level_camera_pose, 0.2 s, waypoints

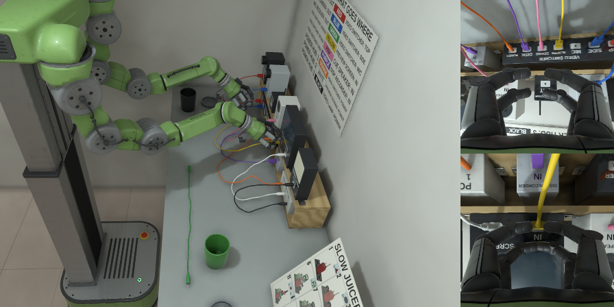R 272 906 1086, 87 49 6, -8 2 100, 14, tips 19 -13 130, 18 17 131, -18 4 131, -18 -5 131. L 171 915 1326, 76 64 -7, 9 0 100, 18, tips 18 17 131, 18 -17 130, -18 -17 131, -18 17 130. Base. Camera 1070, 6 68 73, 100 -9 0
R568727522587549506492502600014t500500500i500500500m500500500r500500500 L543729582576564493509500600018t500500500i500500500m500500500r500500500 B500500500

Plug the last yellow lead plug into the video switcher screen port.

R569726521590543506492502600000t499518488i497472480m500472476r500527477 L543729581576564493509500600018i500499500
